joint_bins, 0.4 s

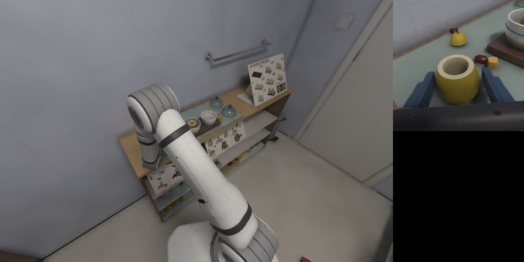R joints -37 46 119 -123 62 -13, 621 216 840, 92 -24 -32, -25 -97 -1, 67. Torso joints 437. Camera 4 137 1472, 71 -11 -70, -16 -99 0

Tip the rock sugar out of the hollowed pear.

128 128 128 128 128 128 143 128
